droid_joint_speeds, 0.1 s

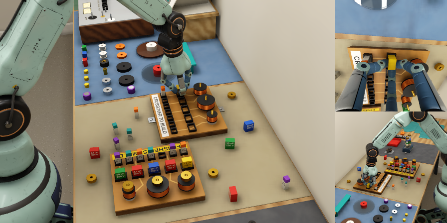R joints -23 23 103 -8 37 56, 450 199 42, 10 3 -99, 89 -45 8, 8, tips 0 -14 145, 9 10 145, -6 6 142. Torso joints 162. Base. Camera 224 -832 809, 14 77 -63, 98 -21 -5

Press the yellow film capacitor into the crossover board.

[-0.01, -0.22, 0.07, 0.02, 0.12, -0.02, 0.88, 0.000, 0.000, 0.000, 0.000, 0.000, 0.000, -0.010, 0.000, 0.007, 0.000, 0.000, 0.000, 0.00]
